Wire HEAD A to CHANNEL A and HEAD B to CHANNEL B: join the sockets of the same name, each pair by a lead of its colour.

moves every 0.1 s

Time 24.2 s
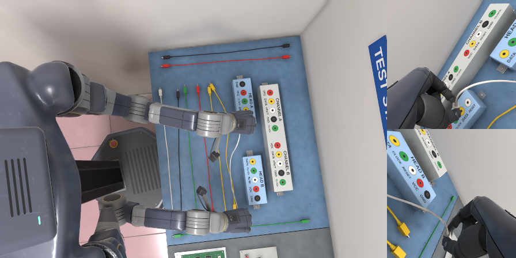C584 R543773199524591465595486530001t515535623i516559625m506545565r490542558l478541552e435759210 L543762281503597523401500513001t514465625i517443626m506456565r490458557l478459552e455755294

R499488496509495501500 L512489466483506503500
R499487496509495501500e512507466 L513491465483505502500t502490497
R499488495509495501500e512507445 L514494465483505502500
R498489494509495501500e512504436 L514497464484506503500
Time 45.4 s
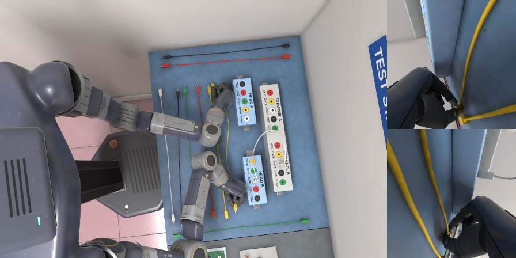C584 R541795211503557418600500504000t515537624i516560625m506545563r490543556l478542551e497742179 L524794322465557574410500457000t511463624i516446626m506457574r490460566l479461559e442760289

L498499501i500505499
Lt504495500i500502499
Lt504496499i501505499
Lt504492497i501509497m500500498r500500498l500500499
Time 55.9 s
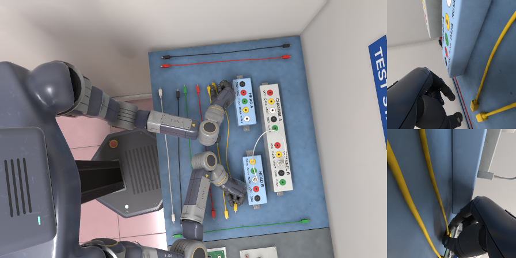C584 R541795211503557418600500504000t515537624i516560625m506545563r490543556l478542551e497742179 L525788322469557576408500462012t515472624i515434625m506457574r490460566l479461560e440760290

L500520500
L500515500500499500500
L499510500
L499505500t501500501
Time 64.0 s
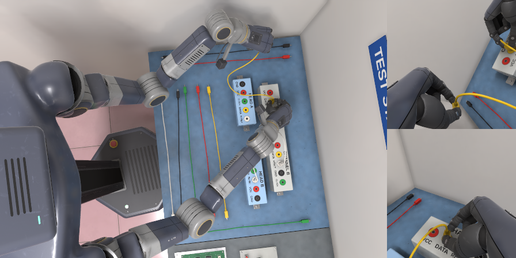C584 R574777305489580559596492528000t516538624i517559625m506545564r490543557l478542551e502734208 L558750347525593527406516531000t516464624i516442625m507455563r490457556l478458551e467746308

R495514498m500500499r500500499e500500499
R495514497l500500499e500500499
hold
hold
hold
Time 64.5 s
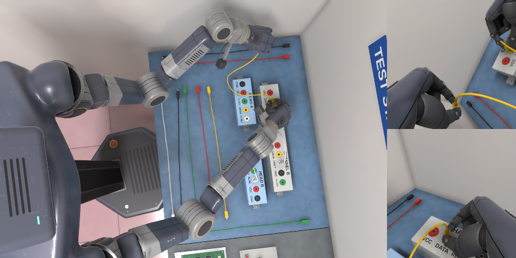C584 R574777305490580560596491528000t517539624i516559625m507545563r490543556l478542551e502734208 L558750347525593527406516531000t516464624i516442625m507455563r490457556l478458551e467746308

R496511496t501517493i503481492 L499494493496501502500
R496509496t500501500i500499500 L498490484491502505500
R496505495498499501500t500498500i500501500 L497491475488503506500
R496500494499499500500t499497500i499502500 L496493468487504507500
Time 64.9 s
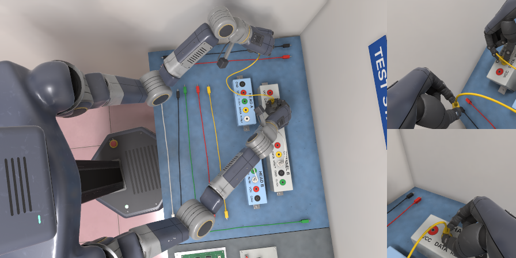C584 R574778304489580558596492529000t517539624i517563626m507545563r490543556l478542551e502735207 L557748340520597515406515532000t516464624i516442625m507455563r490457556l478458551e470743309

R497488494501499498500t499495500i499501499 L495497464487504508500
R497479491502498497500t499491500i499503499m500499503r500499502l500499501 L495500464486503508500
R495470487502498497500i499503499m500499507r500498506l500499503 L494504464486503508500
R493465484502498497500t499494501i500502500m500498507r500499504l501498506 L495509466486503508500
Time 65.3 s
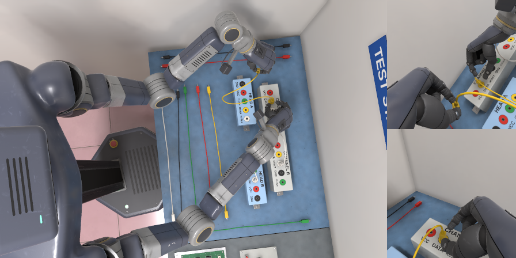C584 R573770300491580560595488530009t516531624i516566625m507544565r490542558l478541552e502737201 L555748324509599494407510534000t516464624i516442625m507455563r490457556l478458551e473742306

R488462479503498497500i500500501m500500506r500497504l501499504 L496514467486503508500
R482462473503498497500m500500502r500499505 L496518470486503508500
R475467468502498497500m500500502l500500502e487514471 L496522472486503508500
R468476465502497497500m500500502e480517470 L497525476486502508500
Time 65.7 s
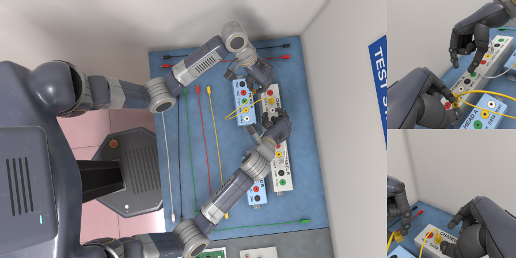C584 R566754289493578563593482532012t516528625i516567626m507543571r490540564l478540556e497743190 L553756310495596472407506537000t516464624i516442625m507455563r490457556l478458551e472742303

R463489465502497497500r500500502e469523473 L498529480487502508500
R461499466502497497500m500500502l500500502e460526478 L498533485487502508500
R464509471502497497500m500500502e457524484 L499533491488502507500
R469515477502497498500l501499502 L499530495489501506500t501486496
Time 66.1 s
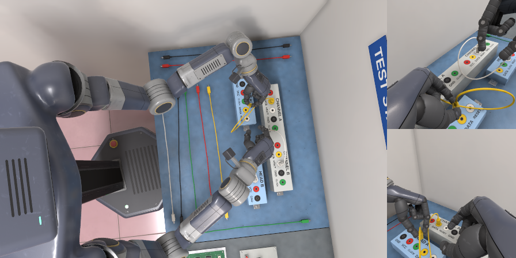C584 R550752274495576565591476534011t516528625i516566626m507543573r490540566l478540558e480754180 L553770302483587454408502539000t516464624i516442625m507455563r490457556l478458551e473742302

R478517486503497498500 L499524498492501504500
R487516492503497497500 L499517499495501503500
R494509496 L500508500t501484494i502513495
hold
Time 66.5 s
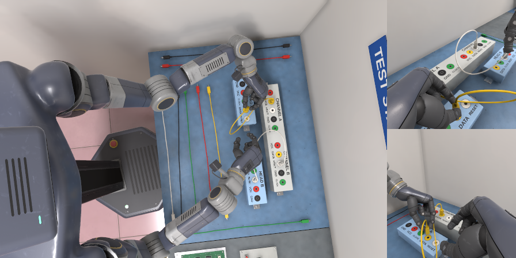C584 R544758270496574568589472536011t516528625i516566626m507543574r490540566l479539560e467759179 L553778301478582447408501540000t515464625i516443625m507455563r490457556l478458551e474741305

R499500500
hold
hold
hold
R499500500
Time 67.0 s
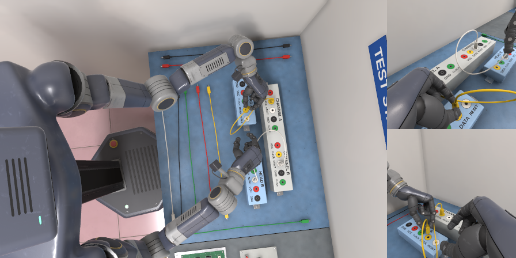C584 R544758270495574567589472537011t516528625i516566626m507543574r490540566l479539560e468758179 L553778301478582447408501540000t514464624i516442625m507455563r490457556l478458551e474741304

hold
R499500500
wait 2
L497502499
L496505498
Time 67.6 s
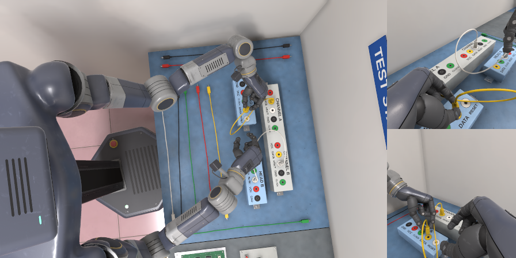C584 R544759270495574567589472537011t516528625i516566626m507543574r490540566l479539560e468758179 L552779301478582447408501540000t514464624i516442625m507455563r490457556l478458551e474741304

L497506498
L498505499
L499505499
L498505499
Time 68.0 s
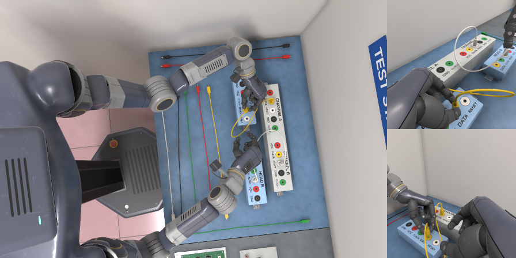C584 R544758270496574567589472537011t516528625i516566626m507543574r490540566l479539560e468758179 L552781301478582447408502540000t515463624i516442625m507455563r490457556l478458551e473742304

L498504500
hold
hold
hold
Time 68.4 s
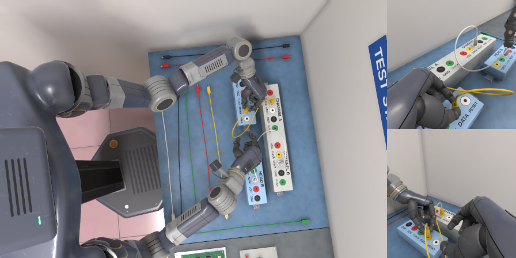C584 R544759270495574567589472537011t516528625i516566626m507543574r490540566l479539560e468758179 L552781301478582447408502540000t515463624i516442625m507455563r490457556l478458551e473741304

L497505499t502476490i504523490m500500501r500500501l500500501
L497508499t505465483i507533482
L496511499t505464481i507535480
L496512499r500500499
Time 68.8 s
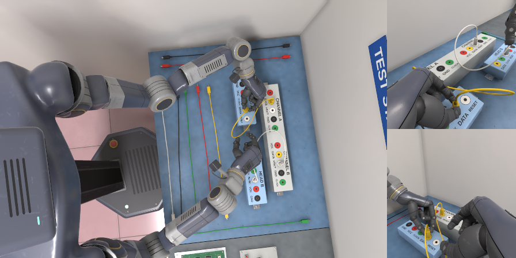C584 R544758270496574567589472537011t516528625i516566626m507543574r490540566l479539560e468758179 L552782301479582447408502540000t515462624i517442625m507455564r490457557l478458551e473742304

L495513499m500500499
L495511499l501500499
L495511498
L496511498
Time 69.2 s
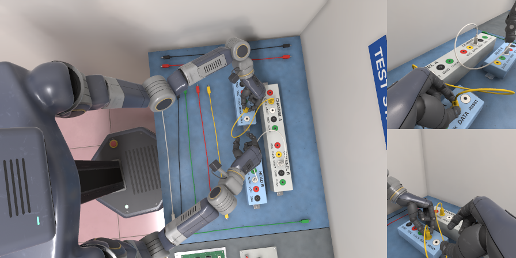C584 R544758270496574567589472537011t516528625i516566626m507543574r490540566l479539560e468758179 L552783301479582446408503540000t515461624i516442625m507455563r490458556l478458551e473742305

hold
hold
R498497492496502499500 L496509498t503473488i505528487
R496495483491504498500 L496506499t501490497i501510497
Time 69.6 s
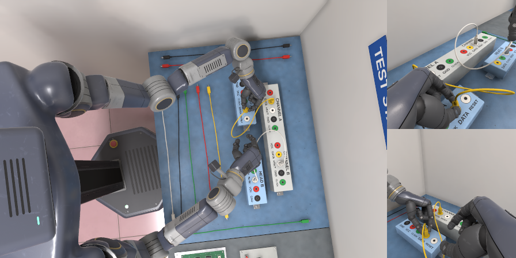C584 R543758268498577564589472536011t516528625i516566626m507543574r490540566l479539560e467759179 L552783301479582446408503540000t515462624i516442625m507455563r490458556l478458551e473742305

R495496480488505498500 L496503500t500501500i500499500
R495498479486506498500 L497498501502499501500t500502500i500498500
R494500479485506497500 L497490503503499500500t500503500i500498500
R494500479485506497500 L498481504504499498500t500504500i500498499
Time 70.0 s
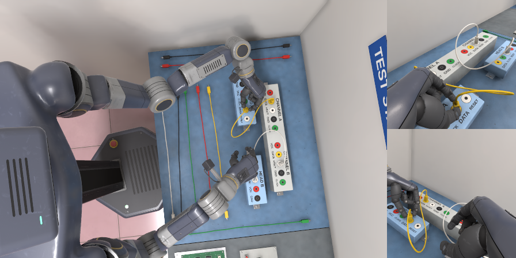C584 R542758257506588546591476533011t516528625i516566626m507543574r490540566l479539560e465759179 L551780302479583449408501539003t515464624i516437626m507455563r490458556l478458551e472743304

R493501480486506498500 L497476505507497497500t500508500i500496499m500501505r500500503l500501503
R493502480486506498500 L496476505509496497500i499496499m500501504r500501504
R494503479485505498500 L495477505512495496500i499498500m500501508r500502507l501502506
R495504480485505498500 L494477505515494494500m500500505r500501504l500501503
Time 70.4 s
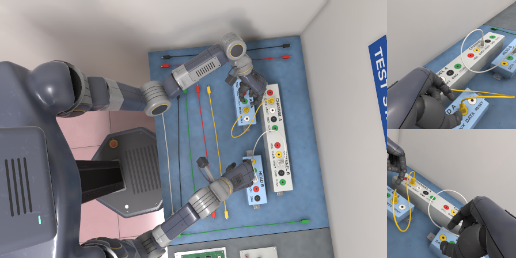C584 R540759247513596525593480530011t516528625i516566626m507543574r490540566l479539560e464760180 L550770305488592462405501533011t515471624i515434625m507457569r490459561l478460555e469746301

R496504480485505498500 L491479505517494494500r500500504e489509489
R495504480485505498500e505498497 L488480505517494495500m500500502r500500502l500500502
R495504480485505498500 L486483506517494496500m499500502r500500502
R495505479485505499500 L483486506517494496500r500500502
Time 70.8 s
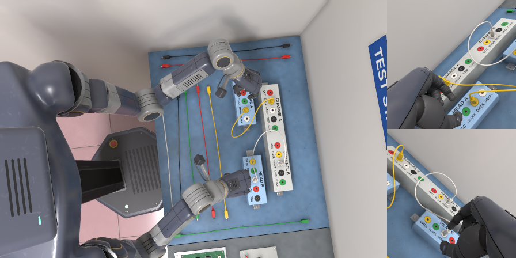C584 R539761237517599502595484526011t516528625i516566626m507543574r490540566l479539560e464759179 L545762309498599487403501523011t515471624i515434625m506457572r490459564l478460557e463750297

R495506481485504499500 L481490506517494496500m500500502r500500502l501500502
R495506481485504499500 L479494506517494497500m500500502
R495507481485504499500 L478499506517494498500r500501501
R495508480485504499500 L478504505517494498500
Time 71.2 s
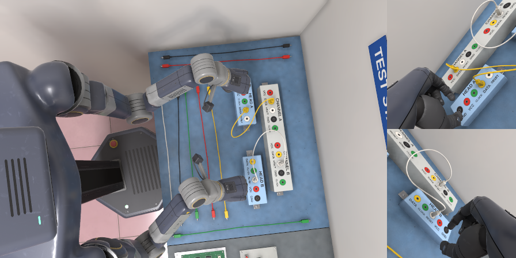C584 R537764228518596478596488523011t516528625i516566626m507543574r490540566l479539560e463760180 L536761313503599514401501514011t515471624i515434625m506457574r490460566l479460559e453756295

R495509480485504499500 L479507503518494498500
R495509481485504499500 L480509503518493498500
R496509482485504500500 L480512503517494499500
R496511481485504500500 L481514502517494500500
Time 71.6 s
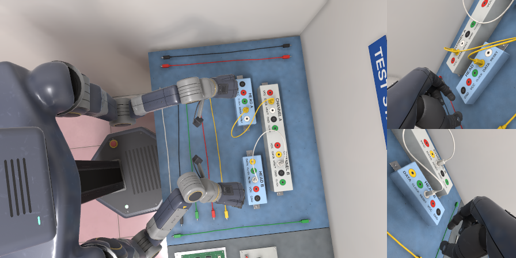C584 R535768218516588456598492520011t516528625i516566626m507543574r490540566l479539560e460760180 L528765315502592540400500505011t515471624i515434625m506457574r490460566l479460559e439760292

R496512482485503500500 L483516501518494500500
R496513482485503500500 L484518501518494500500
R496514483485503500500e491501500 L486519501518493500500
R496515484485503499500 L488520501518493501500
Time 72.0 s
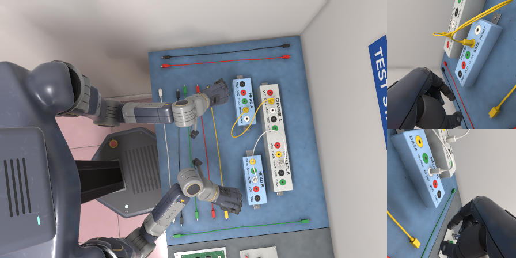C584 R534774210514575436599496516011t516528625i516566626m507543574r490540566l479539560e455761181 L521773316497577563400501495011t515471624i515434625m506457574r490460566l479460559e427762292

R497517485485503500500 L490521500518494501500
R497519488485503501500 L491522500517494501500
R498520491487502500500 L494522500515495502500
R498519495489502500500 L497519500512496502500
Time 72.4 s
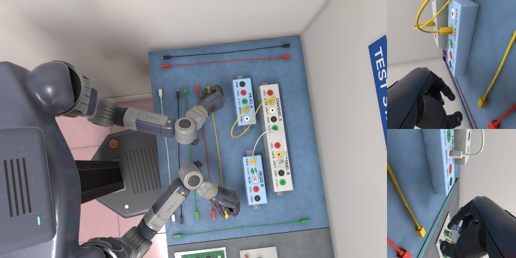C584 R533782204511560421599499513011t516528625i516566626m507543574r490540566l479539560e452762182 L518782317489560580401500487011t515471624i515434625m506457574r490460566l479460559e423762293

R499511498 L498511500
hold
R499499500500500500500 L499499500500500500500
R498499500
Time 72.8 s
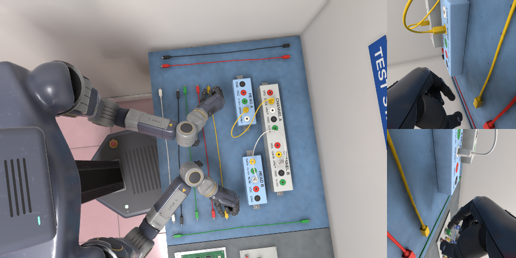C584 R533784204510557419599500512011t516528625i516566626m507543574r490540566l479539560e454761181 L518784317488557581401500485011t515471624i515434625m506457574r490460566l479460559e423762293

R498501500 L499501500
R499510500 L498510501
R499519500500499500500 L498518502
R498521499 L498521502500499500500
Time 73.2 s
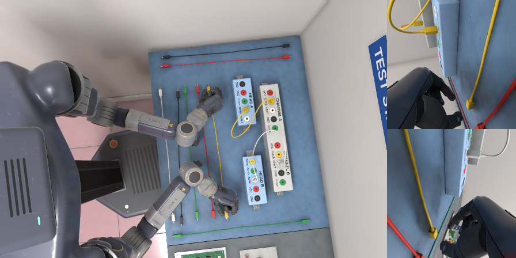C584 R533789204510557419599500513011t516528625i516566626m507543574r490540566l479539560e452762182 L517789317488557581401500485011t515471624i515434625m506457574r490460566l479460559e422762293

R498519500 L498519501
R499514500 L498515500
R499510500500499500500 L499510500
hold
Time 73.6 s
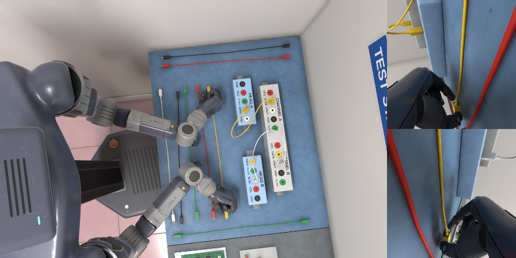C584 R532795204511557418599500514011t515528625i515566626m507543574r490540566l479539560e450762183 L517795318488557581401500485011t515471624i515434625m506457574r490460566l479460559e422762293

L499501500
hold
hold
Rt500505500i500494500 Lt500498500i500503500
Rt500506500i500493500 Lt500497500i500504500
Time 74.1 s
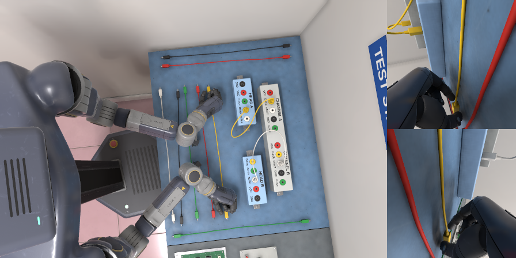C584 R532795204511557419599500514011t515529625i515566626m507543574r490540566l479539560e450762183 L517795318488557581401500485011t515471624i515435625m506457574r490460566l479460559e422762293

Ri501492500 Li500504500
R499501499t500506499i501492499 Lt500497500i500505500
Ri501492499 Lt500497500i501505500
R498500499t500505500i501491499 Li501505500
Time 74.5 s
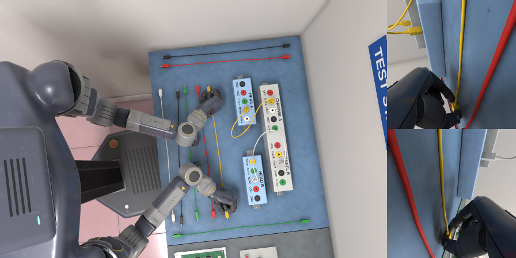C584 R532795204511557419599500514001t515535624i515560627m507543574r490540566l479539560e449762183 L517795318488557581401500485005t515468624i516440625m506457574r490460566l479460559e422762293

Rt500502499i501494498 Lt500497500i501505500
Rt501506498i502490496m500501499r500501499l500500499 Li501505500
Rt501511496i502487495m500500497r500500497l500500497 Lt500499500i500503499
Rt501512496i502487495l501500497 Lt500495498i501507497m500500499r500500499l500500499
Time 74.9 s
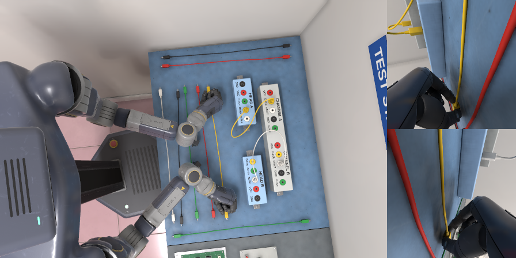C584 R532795204511557419599500514001t515535624i516558626m507544573r490540565l479539559e449762183 L517795318488557581401500485003t515467624i516442626m506457574r490460566l479460559e422762293

R499500500m500500497r500500497 Lt501491497i502510496m500500497r500500497l500500497
Rm500500497r500500497l501501497 Lt501495498i501505498
Rm500500497 Lt500497499i500504499m500500497r500500497
Rm500500497r500500497 Lt500496499i500505498m500500497r500500497l501499498
